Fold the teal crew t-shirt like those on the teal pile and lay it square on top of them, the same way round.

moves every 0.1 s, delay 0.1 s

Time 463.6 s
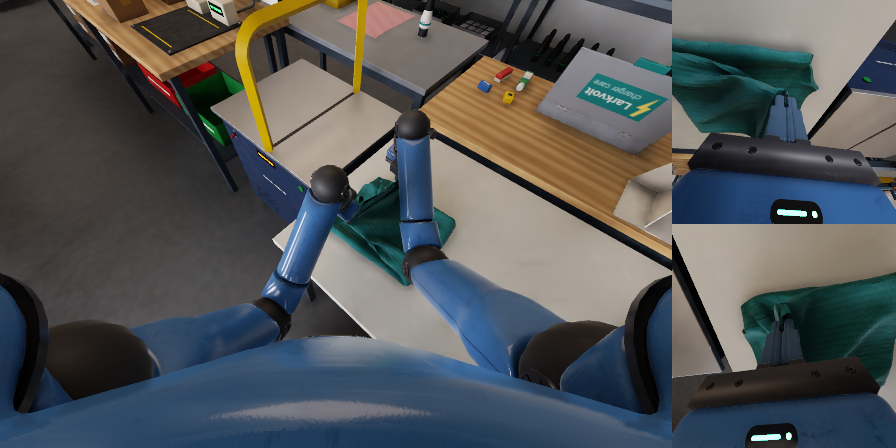C560 R549658382512598517572503431004e548635300 L506656347518594528428493569004e462647275 E500560

R500500500
hold
hold
hold
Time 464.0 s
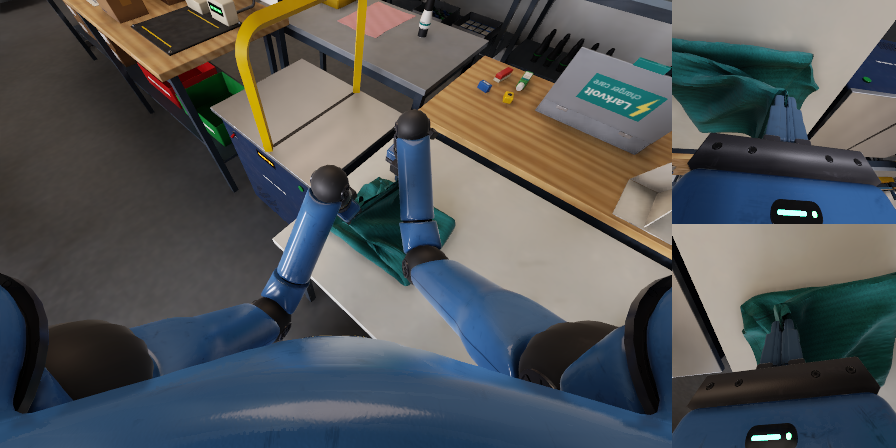C560 R549658382512598517572503431004e548635300 L505656347518594528428493569004e462647275 E500560

hold
R499503502498500498500 L500504501497500498500
R497507504495500496500 L499508502494500496500
R496509505494500495500 L499510502492500494500
R496509505493500494500 L499512502492500493500
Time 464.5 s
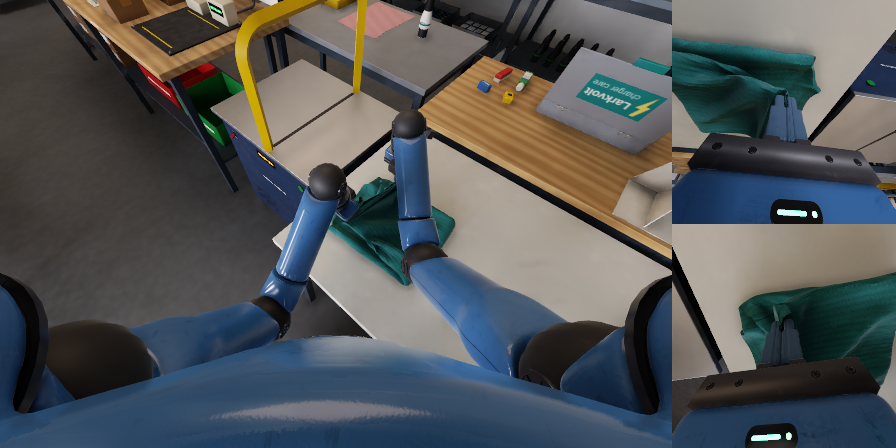C560 R548659383514598513572499431004e546634302 L505658348520595524428498569004e461647276 E500560

R497509505493500494500 L499512502491500493500
R497510504493500494500 L499512501491500493500
R497511503493500493500 L500512501491501493500
R497511503492500493500 L500512502491501493500
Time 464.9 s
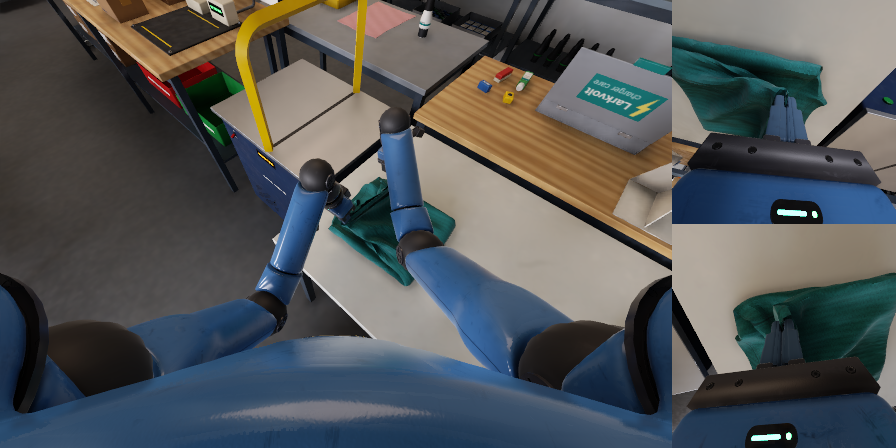C560 R547664385523597502571485432004e544629307 L505664348530595511428515568004e459646278 E500560

R497512504492500492500 L499512502490501494500
R498512504493500492500 L499512502490501494500
R498511503493500492500 L500512501491501494500
R498510502493500493500 L500511501492501495500
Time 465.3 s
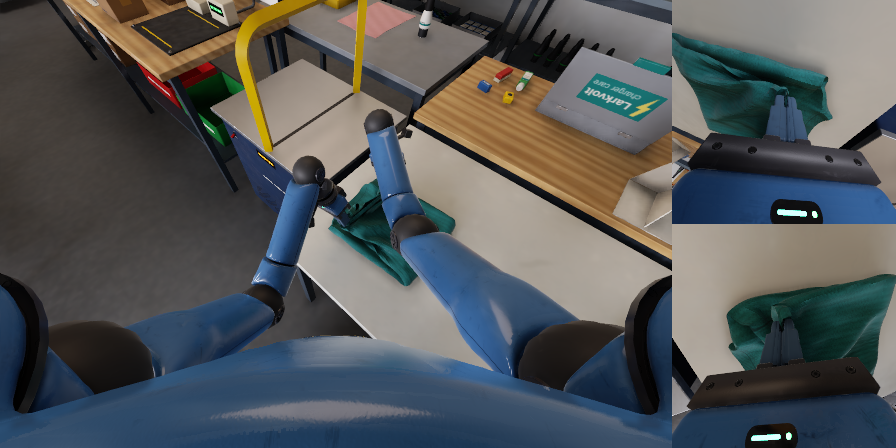C560 R546670386534593491568468434004e540622313 L505669349539592496432532566004e457645281 E500560

R499509502494500494500 L500510501493501495500
R499508501495500494500 L500508500493500496500
R499504500 L500505500496500498500
L500501500499500499500
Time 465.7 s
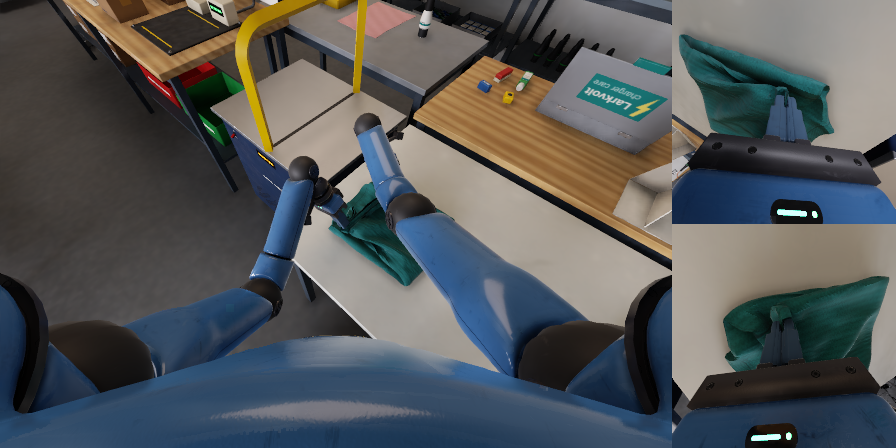C560 R545674387544588482564455438004e536612320 L505674350546588485435544562004e456644285 E500560

hold
hold
hold
hold
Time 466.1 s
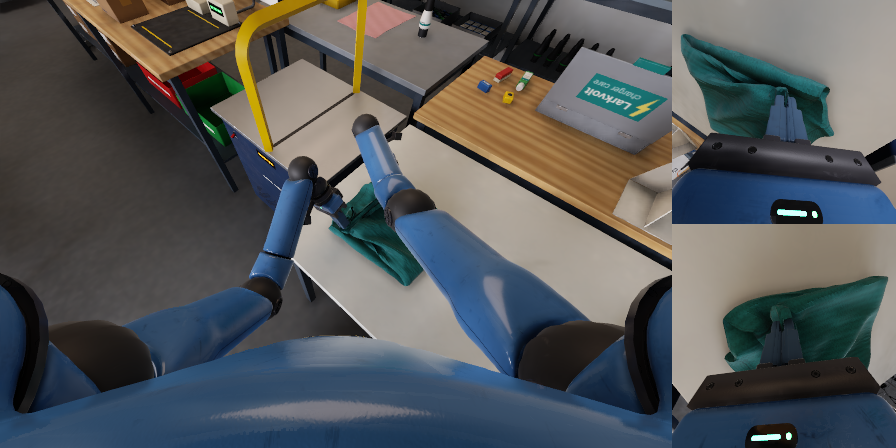C560 R545674388544588482564455438004e536611321 L505674350547587485436545562004e456644285 E500560

R499500501500499499500 L499501501
R498501502501499498500 L497501503499500499500
R497501503502499497500 L496501504
R497501503502498497500 L496502504
